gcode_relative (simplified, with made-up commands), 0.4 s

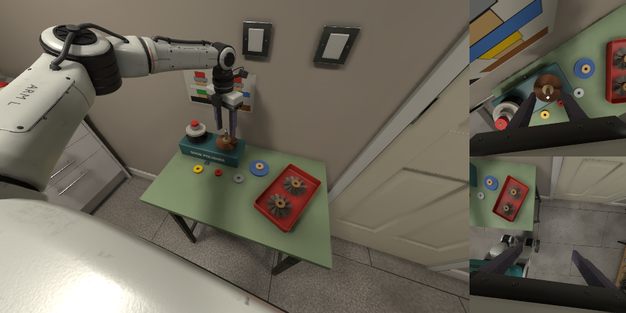R 320 -312 373, 0 0 -100, 0 -100 0, 128. L 596 253 152, 0 0 -100, -34 -94 0, 61. Base. Head 22 48. Camera 143 30 546, 62 25 -74, 38 -93 0

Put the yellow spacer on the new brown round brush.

T2 G91 G1 X-36.6 Y23.5 Z33.2 A0.0 B-0.3 C7.0 S61.3
